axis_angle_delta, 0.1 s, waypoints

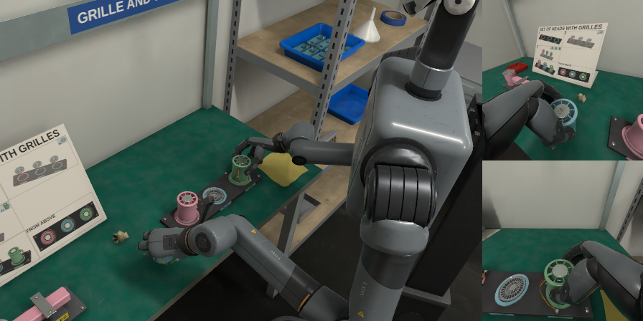R 423 -279 71, 38 45 -81, 77 -64 0, 47, tips 18 14 124, 26 78 125, 6 78 124, -14 43 57. L 518 129 117, 22 -49 -85, -92 -40 0, 47, tips 17 -17 124, 26 -79 125, 6 -81 124, -14 -43 56. Camera 220 815 1042, 14 -75 -65, -96 -27 10

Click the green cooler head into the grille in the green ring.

right position: -0.2 0.0 -1.6; rotation: 0.15 0.98 -0.16 0.4; gripper: 3.3; thumb: 0.3 3.7 -1.0; index: -0.2 -2.1 -0.4; middle: 0.0 -1.7 -0.5; ring: 0.0 0.0 0.0
left position: 0.1 0.0 -0.1; gripper: 3.2; thumb: 0.4 -3.6 -1.0; index: -0.2 1.9 -0.4; middle: 0.0 1.7 -0.4; ring: 0.0 0.0 0.0
